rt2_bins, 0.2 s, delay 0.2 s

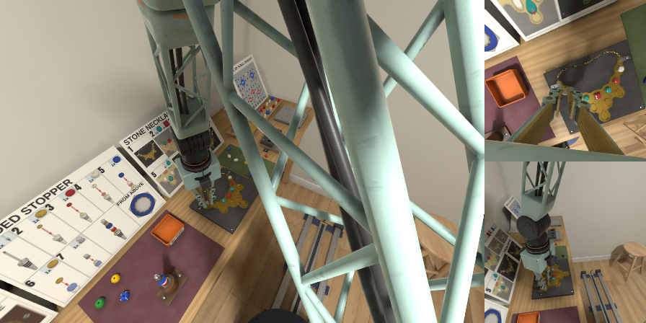R 296 569 61, -1 2 -100, 87 -49 -1, 15. Camera 47 251 730, 56 34 -75, 52 -85 0

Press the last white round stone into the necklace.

0 128 128 123 128 128 128 255
